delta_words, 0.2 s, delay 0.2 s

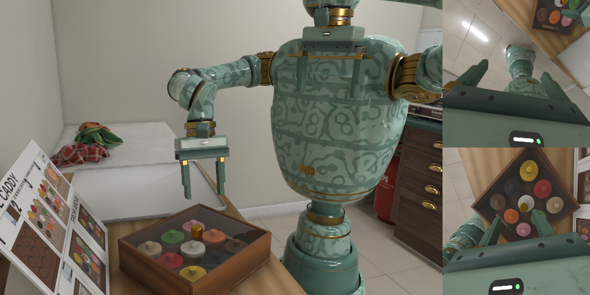R -31 300 703, 8 97 -24, -94 -1 -34, 64. L 219 74 719, 0 100 1, -70 -1 71, 110. Base. Camera 1296, 1 27 96, 100 -2 0

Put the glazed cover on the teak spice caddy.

R right 43 up 14 away 40 tipaway 0 open 6 L right 0 tipaway 0 B500500500
